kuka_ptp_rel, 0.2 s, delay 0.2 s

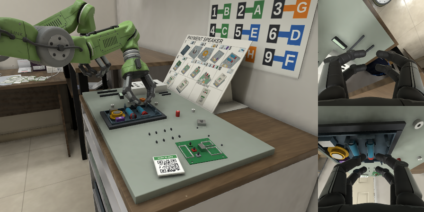R joints -35 8 53 39 84 155 137, 494 -47 931, 3 -54 -84, 100 4 1, 21, tips 18 -18 147, 18 18 146, -18 18 146, -18 -19 147. L joints 0 -50 79 88 116 141 79, 386 236 965, 13 15 -98, -75 67 0, 20, tips 18 18 131, 18 -18 131, -18 -18 130, -18 18 131. Torso joints 755. Base. Camera 272 -703 1184, 37 85 -36, 92 -40 1

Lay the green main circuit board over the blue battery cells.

R: PTP_REL {A1 -0.01, A2 -0.05, A3 0.18, A4 -0.07, A5 -0.14, A6 0.14, A7 -0.14}
R: GRIP(21.1)
L: PTP_REL {A1 -0.01, A2 -0.04, A3 0.00, A4 0.05, A5 0.00, A6 0.00, A7 0.01}
